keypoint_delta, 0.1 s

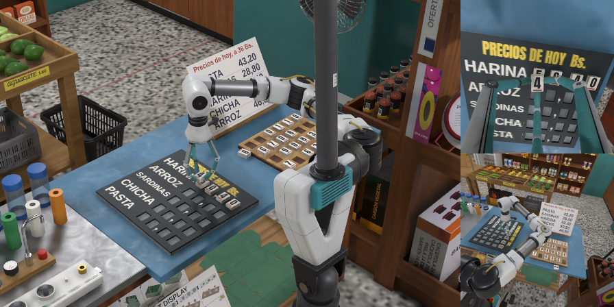R -93 1323 1781, 0 100 0, 35 0 -94, 29, tips 0 -21 199, 18 11 200, -18 10 200. Base. Camera 1383, 0 57 82, 100 -1 0

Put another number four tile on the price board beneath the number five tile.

R468507470509500486491500512t500507498i489492496m507496498 B500500500
